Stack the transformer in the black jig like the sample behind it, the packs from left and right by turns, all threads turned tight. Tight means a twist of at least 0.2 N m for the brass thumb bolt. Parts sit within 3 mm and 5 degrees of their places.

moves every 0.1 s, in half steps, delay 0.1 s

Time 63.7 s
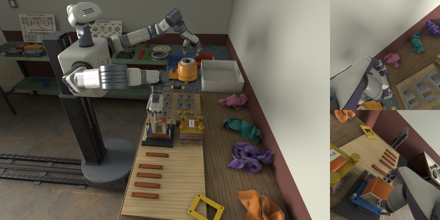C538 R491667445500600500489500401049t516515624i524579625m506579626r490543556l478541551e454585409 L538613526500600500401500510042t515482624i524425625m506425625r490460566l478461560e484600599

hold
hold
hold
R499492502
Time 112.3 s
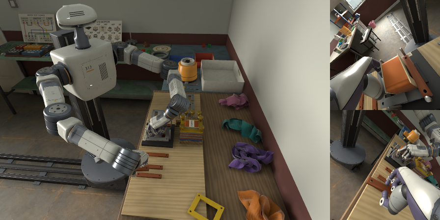C538 R469674373500600500511500599004t516535606i518565608m506545563r489543556l478542551e402617389 L490680435499600501600501504022t513471623i523436624m506432625r490458556l478459551e506630511

hold
L500498500
L500502500t505472489r500499500
Lt504480494i499507498m499510496r500500501l500500501
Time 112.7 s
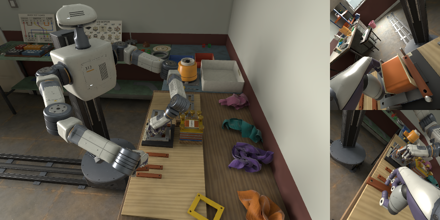C538 R469674373500600500511500599004t516535606i518565608m506545563r489543556l478542551e402617389 L490680435499600501600501504022t513471623i523436624m506432625r490458556l478459551e506630511

Lt503497499i500496500m500500499r500501504l501503503
Lt502510501i500489501m500494500r500501506l501502507
Lt502512501i501487501m500492500r500501505
Rt504517489i504481488 Lt502514501i501489501m500493501
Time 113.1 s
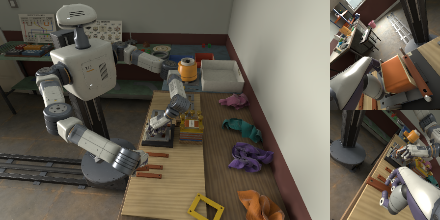C538 R469674373500600500511501599004t516535606i518565608m506545563r489543556l478542551e402617389 L490681435499600501600501504029t514474623i523430625m506429624r490459561l479461556e506630511

Lt501508501i500496501r500500502l500500502
Lr500500502l500500502
L500498500i500501500
L501488498m500501500r500500502
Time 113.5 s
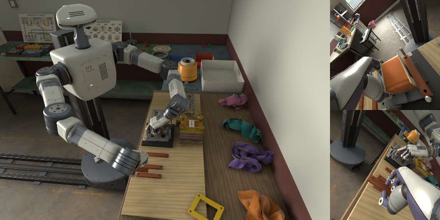C538 R468674373500600500511501599005t518535606i517564608m506545563r489543556l478542551e402617389 L490680435499600501600501504046t515485625i524423626m506424625r490459564l479461559e506630511

L499480493500502500500r500501501
L498484475t500499500r500501501
L496498456498502499500t500498500r500501501
L496508446498502499500
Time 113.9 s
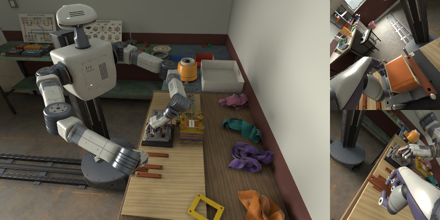C538 R468674373500600499511501599005t518535606i518564608m506545563r489543556l478542551e402617389 L489678432499600501600501503045t515485625i524424625m506425625r490460565l479461560e504629509

L496510446499502497500t500498500
L498516462499502497500
L498520481
L500518500
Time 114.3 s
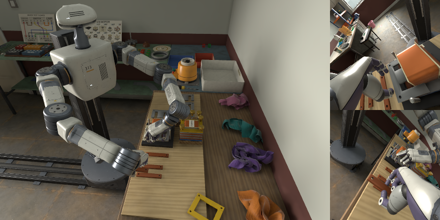C538 R468674373500600500511501599005t518535606i518564608m506545563r489543556l478542551e402617389 L489681422500600500600500501044t516483625i524424625m506425625r490460566l479461560e496629497

L502510510
L501504516e516498518
L501502518
L501500512
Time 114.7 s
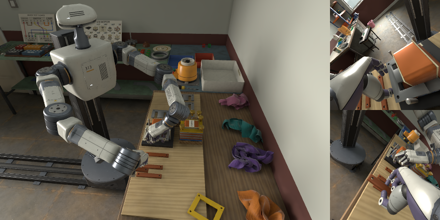C538 R468674373500600500511500599005t518535606i518564608m506545563r489543556l478542551e402617389 L489683424500600500600500501043t515482625i524424625m506425625r490460566l479461560e497629498

L502500505i500501500
hold
hold
hold
L499488488500498500500
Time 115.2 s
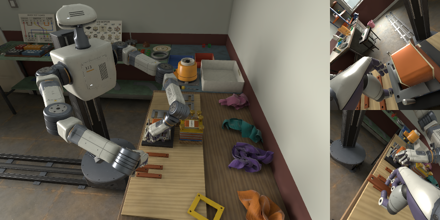C538 R468674373500600500511501599005t518535606i518564608m506545563r489543556l478542551e402617389 L489683425500600500600500501043t515482625i524424625m506425625r490460566l479461560e499629500

R501498503 L502472481500492500500
R508500521507500499500 L508446497500476500500
R518502543517498497500 L518428524500458500500
R529502571526496496500 L529420546499442502500e566470605
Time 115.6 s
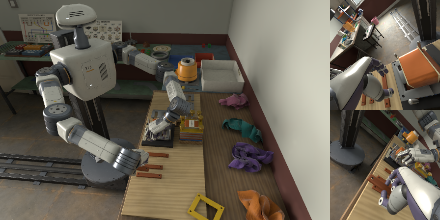C538 R470674377501600505510495599005t518535606i518564608m506545563r489543556l478542551e402618389 L491673425500600500598500518043t515482625i524425625m506425625r490460566l479461560e503626505

R537502587533496495500 L536422556499430502500e564468624
R539504597536498494500 L538446561499420502500e556474638
R538506599537498495500 L539468564499412502500e544478643
R542506601537496495500 L540484567499408502500
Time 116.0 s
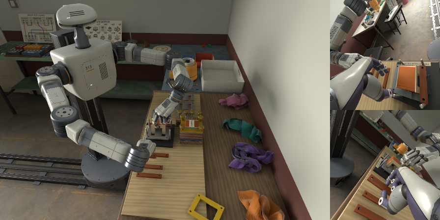C538 R477675394503597525508474596005t518535606i518564608m506545563r489543556l478542551e405623392 L498662435500600499580500560043t515482625i524425625m506425625r490460566l479461560e512621524

R542508601538496493500 L541488569499408502500
R542506601538496493500e527560537 L543488570499408502500
R538506594536496494500 L541488569499408502500
R531508580531498494500 L540490567499408502500
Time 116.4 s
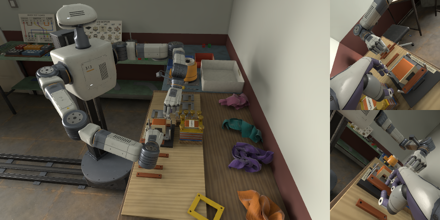C538 R486676419506585553503447585005t518534606i518564608m506545563r489543556l478542551e413636400 L507659451500600499518501598043t515482625i524425625m506425625r490460566l479461560e516614557

R526510564524498496500 L540494567499408502500
R516520542514498498500t500518489 L542500567500406500500
R508524526 L542508567500408500500e489492548
R502520510 L543516566498408499500e491496533
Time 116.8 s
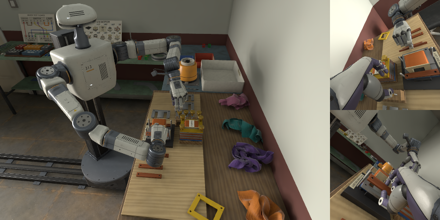C538 R490679429506578563501437578005t518535606i518564608m506545563r489543556l478542551e417641406 L516659466501600498454502589043t515482625i524425625m506425625r490460566l479461560e513612571

L541524565498408499500e495502522
L539540564500410500500
L539558559502416501500
L535580553503426499500
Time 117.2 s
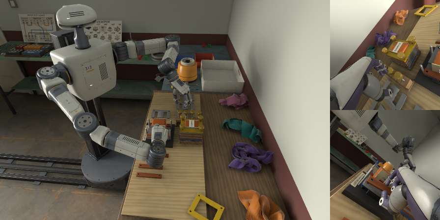C538 R490680429506578562501437578005t517535606i518564608m506545563r489543556l478542551e417642406 L523664477502600497414503552043t515482625i524425625m506425625r490460566l479461560e512613574

L533598548503432499500
L524590539503446499500
L517570530501458498500e504522482
L510536516500478500500e502510492
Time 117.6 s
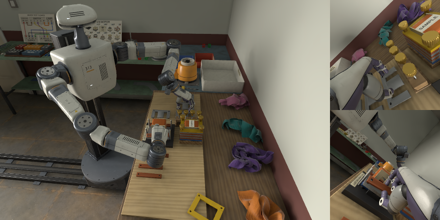C538 R490680429506578562501437578005t517535606i518564608m506545563r489543556l478542551e417642406 L529682487503600499401504510043t515482625i524425625m506425625r490460566l479461560e513620572

L504514506500492500500e500506496
Le500502500
hold
hold
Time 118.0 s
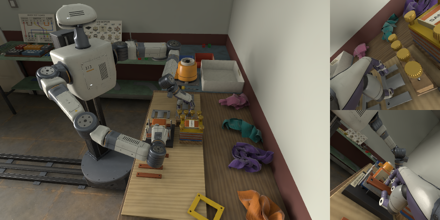C538 R490680429506578562501437578005t517535606i518564608m506545563r489543556l478542551e417642406 L530685488504600499400504503043t515482625i524425625m506425625r490460566l479461560e513622571

hold
hold
R498504504502508505500
R498508505504512511500
R497510503505510509500
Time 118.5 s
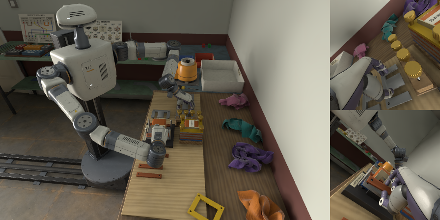C538 R490680430507578563503437578005t517535606i518564608m506545563r489543556l478542551e416642405 L530685488504600499400504504043t515482625i524425625m506425625r490460566l479461560e513622571

R499508502503506503500
R501508503
R502506501t502514492i503486492
Rt501505498i501495498
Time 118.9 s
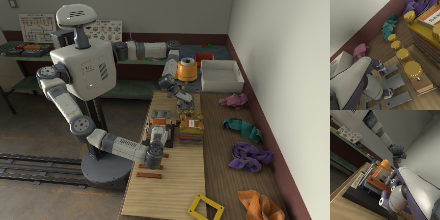C538 R490682430507577564510436576005t517535606i518564608m506545563r489543556l478542551e413644404 L530685488504600500400504504043t515482625i524425625m506425625r490460566l479461560e513622571

Rt500499500i500501500
R498500499t499496502i499503500
Rt499494501i499506500
Rt500492500i499506499m500499505r500500503l500500503
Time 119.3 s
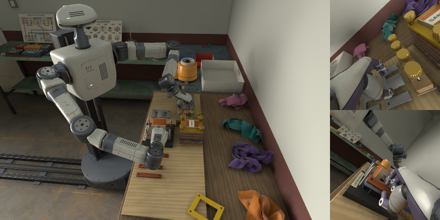C538 R490683430507577564510436576007t517533607i518565608m506545563r489543556l478542551e414645404 L530685488504600500400504504043t515482625i524425625m506425625r490460566l479461560e513622571

Ri500503500m500498507r500499504l500499503
Ri500500499m500498508r500498507l501498506
Ri500499500m500500506r500499504
Ri500499500m500501504r500501503l500500503
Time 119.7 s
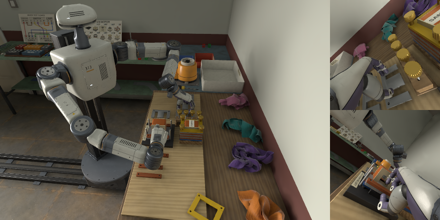C538 R490683430507577564510436576016t517526607i517570608m506543569r490541560l478540554e413645404 L530685488504600500400504504043t515482625i524425625m506425625r490460566l479461560e513622571

R501500498m500501503r500500502l500500502
R500500496r500500502
Rl501499502
Rr500500501
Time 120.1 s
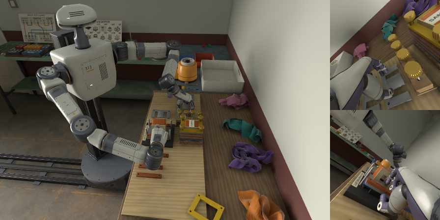C538 R490683430507577564510436576016t517525607i517569608m506544574r490541564l478540558e414644404 L530685488504600500400504504043t515482625i524425625m506425625r490460566l479461560e513622571

Rr500499501
hold
Rr500499501
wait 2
R500500487486500502500
R499498473470498504500
R499496464459498503500
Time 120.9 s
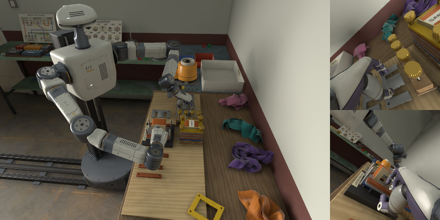C538 R490683429506579561510438578016t517525607i517569608m506544574r490540566l479539559e414644403 L530685488504600500400504504043t515482625i524425625m506425625r490460566l479461560e513622571

R497500463456498504500
R497504463456498504500
R499506469456500504500
R498508475456500504500
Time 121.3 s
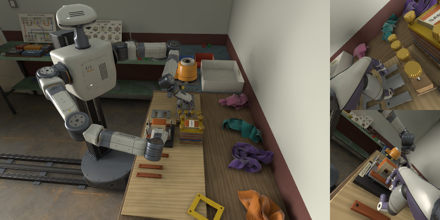C538 R489684420503594535510465593016t517525607i517569608m506544574r490540566l479539559e412636399 L530685488504600500400504504043t515482625i524425625m506425625r490460566l479461560e513622571

R497510477455500506500
R497512477455500506500
R497514477458500505500
R499518484466500502500
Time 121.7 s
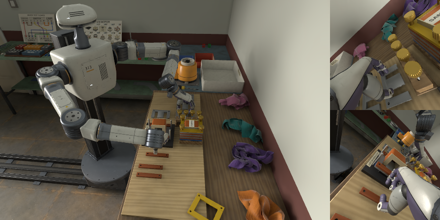C538 R489686414500600504511496599016t517525607i517569608m506544574r490540566l479539559e411629396 L530685488504600500400504504043t515482625i524425625m506425625r490460566l479461560e513622571

R498522490478500501500
R500520500488500501500
R502514510
R502508521
